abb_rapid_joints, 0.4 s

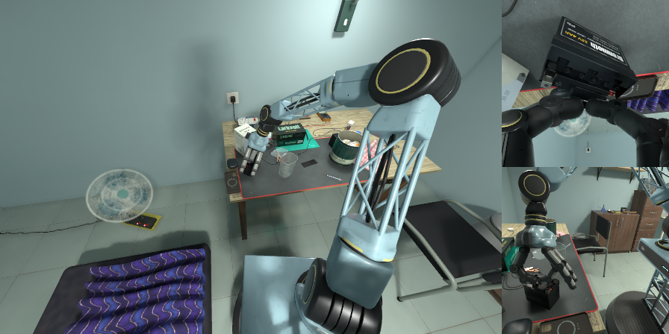R joints 23 39 48 106 -8 42 -157, 667 244 847, -5 39 -92, -100 0 5, 1, tips 0 -15 158, 30 112 167, 0 10 160, -30 110 168. Torso joints 348. Base. Head 2 48. Camera 19 206 1497, 67 2 -74, 3 -100 0
MoveAbsJ [23.5,38.6,48.4,106.4,-7.7,41.6,-156.8], vmax, fine, tool0;
g_MoveTo 1.4;
Set_thumb [0.0,-14.5,158.1];
Set_index [30.3,111.7,167.4];
Set_middle [0.0,10.2,160.4];
Set_ring [-30.3,110.3,168.2];
Set_torso [347.7];
Set_base [0.0,0.0,0.0];
Set_head [1.9,48.1];

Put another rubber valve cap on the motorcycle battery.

MoveAbsJ [15.4,35.5,43.2,103.8,-15.3,47.6,-147.6], vmax, fine, tool0;
g_MoveTo 0.0;
Set_thumb [0.0,-12.1,156.9];
Set_index [30.3,111.5,167.5];
Set_middle [0.0,7.1,158.5];
Set_ring [-30.3,110.2,168.3];
Set_base [-0.1,0.0,0.0];
Set_head [2.0,48.1];
